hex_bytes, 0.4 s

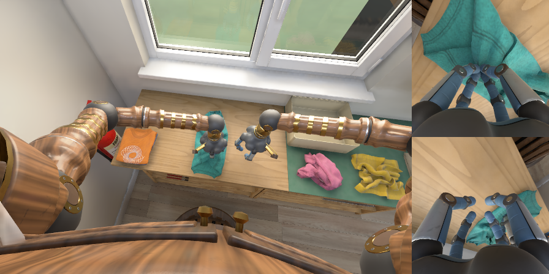R 210 857 383, -11 99 2, -98 -11 16, 37, tips 0 -28 179, 29 0 179, 0 28 179, -29 0 179. L 38 925 403, 0 100 0, -99 0 16, 3, tips 0 11 180, 11 -3 180, 1 -11 181, -14 -1 181. Base. Camera 1790, 0 88 47, 100 0 0

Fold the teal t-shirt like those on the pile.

8017FF804800800800CF580080080080080080080080080080080080080A8257168377FA801FFF800800800800800800800800800800800800800800800
